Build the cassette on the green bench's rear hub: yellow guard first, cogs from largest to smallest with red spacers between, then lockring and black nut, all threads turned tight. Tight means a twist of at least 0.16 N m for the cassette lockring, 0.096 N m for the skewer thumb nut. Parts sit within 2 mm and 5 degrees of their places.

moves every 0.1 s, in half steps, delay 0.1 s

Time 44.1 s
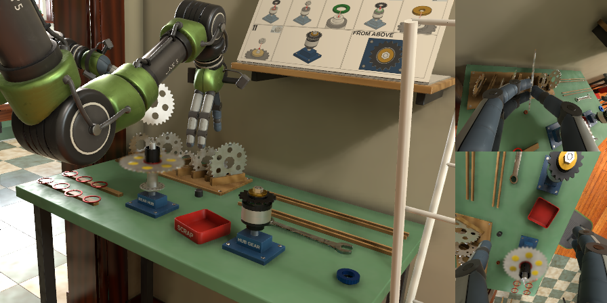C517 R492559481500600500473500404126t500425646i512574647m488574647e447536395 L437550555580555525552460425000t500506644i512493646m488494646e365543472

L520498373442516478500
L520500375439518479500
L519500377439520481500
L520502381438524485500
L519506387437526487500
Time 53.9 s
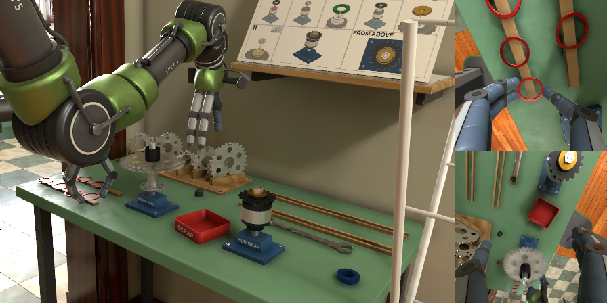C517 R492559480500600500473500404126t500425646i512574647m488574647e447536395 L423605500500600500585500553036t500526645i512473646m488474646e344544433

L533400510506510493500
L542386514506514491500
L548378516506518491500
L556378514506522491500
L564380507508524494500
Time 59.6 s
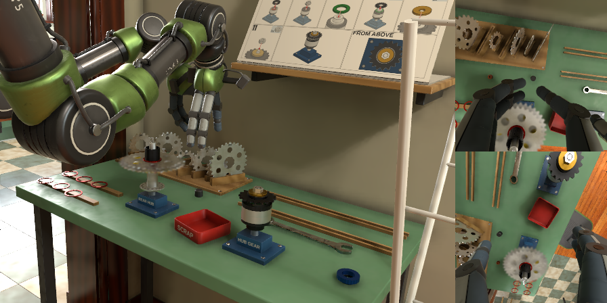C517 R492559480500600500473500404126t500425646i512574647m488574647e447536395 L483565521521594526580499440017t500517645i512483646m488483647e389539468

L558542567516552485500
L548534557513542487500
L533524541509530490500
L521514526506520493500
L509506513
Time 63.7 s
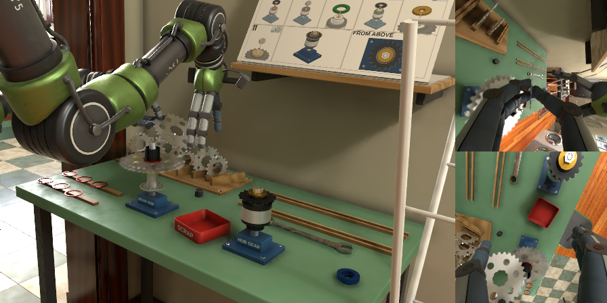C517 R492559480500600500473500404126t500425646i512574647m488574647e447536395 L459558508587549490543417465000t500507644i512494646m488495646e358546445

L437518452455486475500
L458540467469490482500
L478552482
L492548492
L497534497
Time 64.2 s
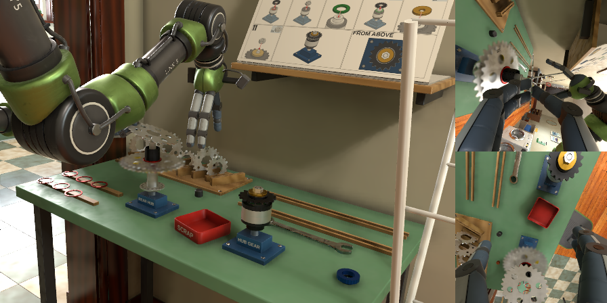C517 R492559480500600500473500404126t500425646i512574647m488574647e447536395 L447562499595530487529405495000t500507644i512494646m488495646e352545431

L499518498
hold
hold
hold
hold
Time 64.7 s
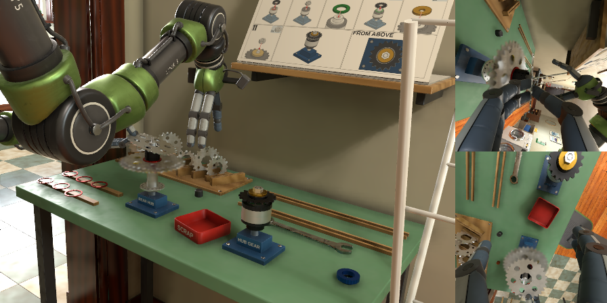C517 R492559480500600500473500404126t500425646i512574647m488574647e447536395 L447567499595529487529404496000t500507644i512494646m488495646e352545432

hold
L500502498501498494500
L500506500502496490500
L500510500503496486500
L500512500506496485500
L500512498505496489500
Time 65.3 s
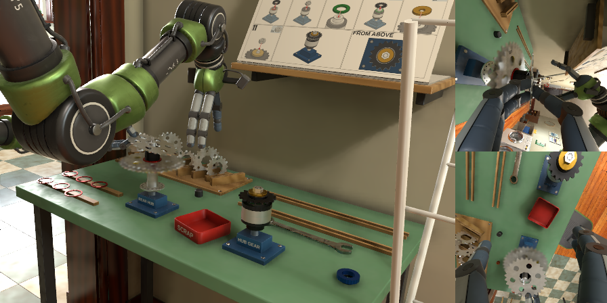C517 R492559480500600500473500404126t500425646i512574647m488574647e447536395 L447568499596526489525403495000t500507644i512494646m488495646e352545432

L500510498
L498506500
L494502501500500498500t500482490m500518491
L494500499
L495500497
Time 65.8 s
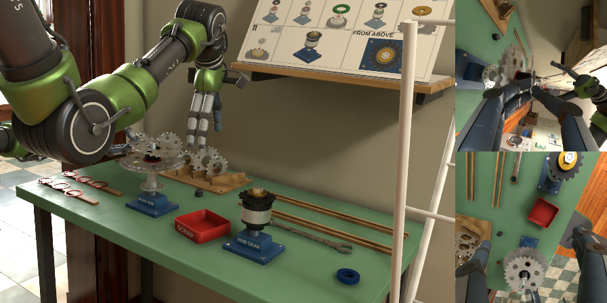C517 R492559480500600500473500404126t500425646i512574647m488574647e447536395 L447570499597521491521402493000t500507644i512494646m488495646e353545433

L497502497499500498500
L497506497
L498506500499500496500
L499508498
L500506498501500496500
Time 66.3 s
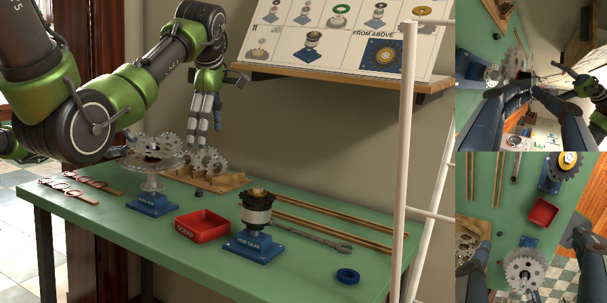C517 R492559480500600500473500404126t500425646i512574647m488574647e447536395 L447571499598520491519402494000t500507644i512494646m488495646e353545434

L500504498501500496500
L500502498
hold
hold
L501500496501500506500
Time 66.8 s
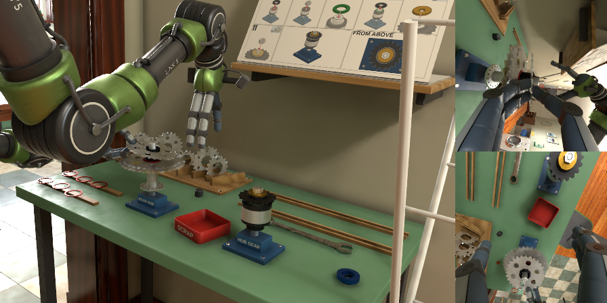C517 R492559480500600500473500404126t500425646i512574647m488574647e447536395 L447572499598517491517402494000t500507644i512494646m488495646e353545435

L501502496501500515500
L501506496503500530500
L501508496504500542500
L502508499505500547500
L502508499504500544500
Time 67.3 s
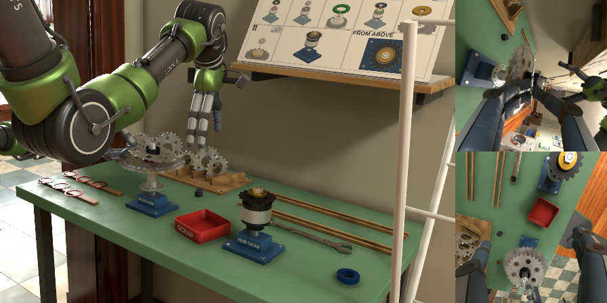C517 R492559481500600500473500404126t500425646i512574647m488574647e447536395 L447574499595528491528404493000t500507644i512494646m488495646e352545432

L500506498502500533500
L500504498503500523500t500487494i500512494m500514493
L502500499t500496498i500505498m500505498
L502496499t500501500i500500499m500499500
L496496499t500502500i500498500m500498500
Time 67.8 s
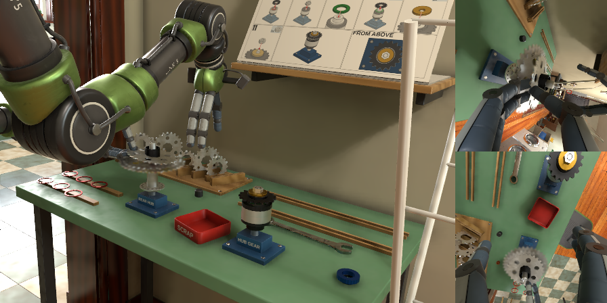C517 R492559480500600500473500404126t500425646i512574647m488574647e447536395 L447575499584553492552415491000t500507644i512493646m488494646e351544430

L485496501t500503500i500497499m500497499
L473494502t500504500i500496499m500496499
L464490504500500500500i500497500
L465494508498498508500t500512501i500489501m500486500
L472500514498496518500t500520501i500481501m500478500
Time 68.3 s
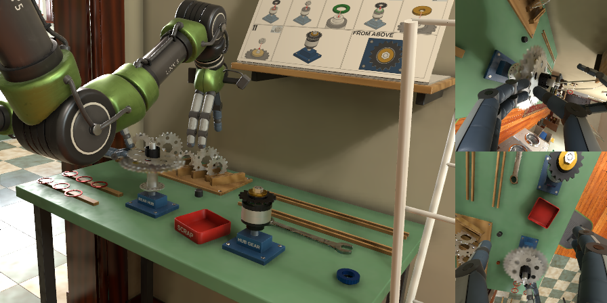C517 R492559480500600500473500404126t500425646i512574647m488574647e447536395 L443575500584554492553416491006t500512644i512489646m488489646e351544429

L476510525496492534500t500520501i500480500m500479500
L473518537492486550500
L467526543490482559500i500493500
L465534543487476561500m500498500
L465538543486472560500
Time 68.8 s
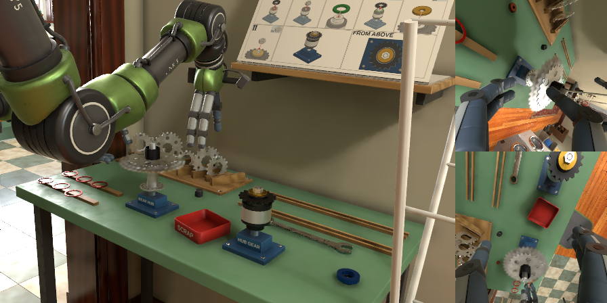C517 R492559480500600500473500404126t500425646i512574647m488574647e447536395 L437578506568573494574432499049t500534645i512468646m488467646e352544430

L467542543486466558500
L467546542486462556500
L469548542489458555500
L467548542492454551500
L469548542495450546500
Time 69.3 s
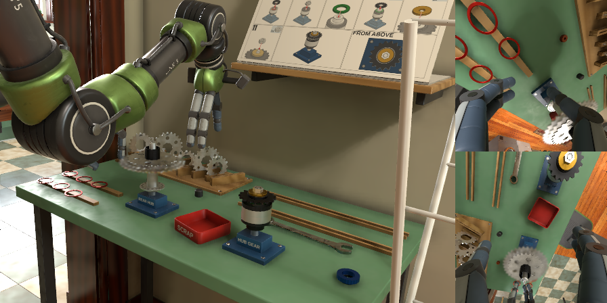C517 R492559480500600500473500404126t500425646i512574647m488574647e447536395 L429588516532595496592470526051t500534645i512467647m488466646e354545437

L470544538498452541500
L474538533500458533500
L480526522502468525500
L486518515502478517500
hold
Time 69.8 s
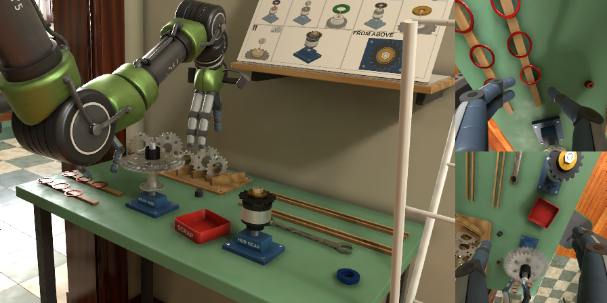C517 R492559480500600500473500404126t500425646i512574647m488574647e447536395 L422597523506600499584496554051t500534645i512467647m488466646e357546443

hold
hold
hold
L499510498
L496522499501500502500
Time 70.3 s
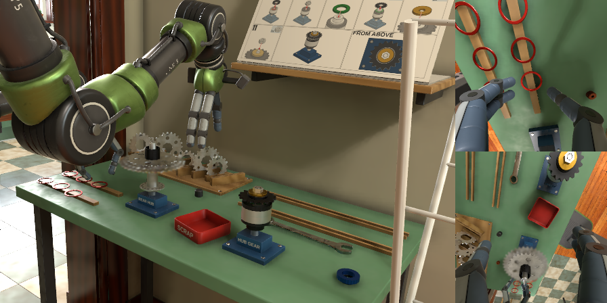C517 R492559480500600500473500404126t500425646i512574647m488574647e447536395 L421599525500600500580500559051t500534645i512467647m488466646e357546444

L496532499
L496534499
L499530498
L499524498
hold
